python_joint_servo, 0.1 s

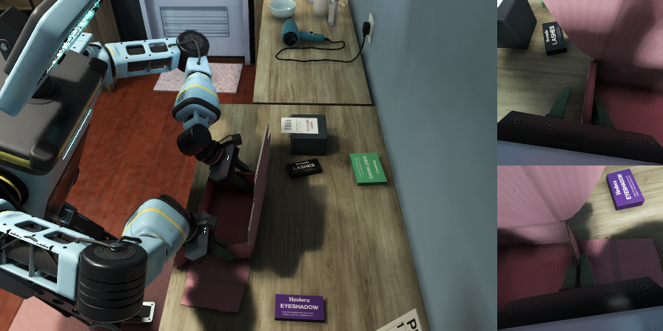R joints 127 26 -128 124 -147 68 -64, 499 -107 32, 64 6 -76, 7 -100 -2, 4. L joints 110 37 -108 120 -150 78 -92, 530 143 34, 67 3 -74, -11 -98 -14, 38. Torso joints 397. Base. Camera 616 -687 914, -7 71 -70, 100 7 -3
right.servo_j([2.213, 0.456, -2.226, 2.159, -2.559, 1.185, -1.117])
right.gripper.move(0.004)
left.servo_j([1.913, 0.639, -1.878, 2.094, -2.625, 1.360, -1.601])
left.gripper.move(0.038)
torso.move(0.397)
base.move(0.000, 0.000, 0.000)

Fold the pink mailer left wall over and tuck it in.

right.servo_j([2.213, 0.450, -2.227, 2.148, -2.539, 1.216, -1.106])
right.gripper.move(0.000)
left.servo_j([1.884, 0.634, -1.918, 2.097, -2.728, 1.388, -1.566])
left.gripper.move(0.036)
torso.move(0.396)
